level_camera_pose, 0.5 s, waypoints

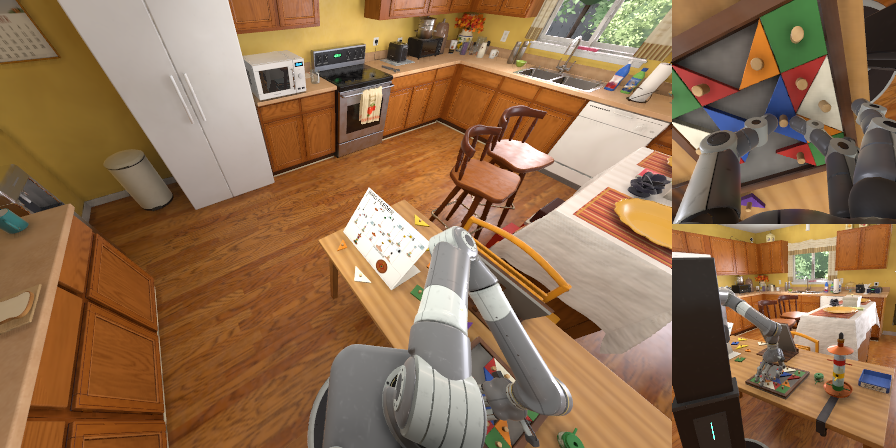R 501 959 52, -2 100 -1, -99 -2 -12, 15, tips 0 -21 175, 30 96 175, 0 18 178, -30 97 175. Base. Camera 1002, 0 75 66, 100 0 0
R625740263498600499401498488015t500500500i500500500m500500500r500500500 B500500500

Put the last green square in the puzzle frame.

R625733265499600499401498487022t500496500i500519489m500504500r500521488
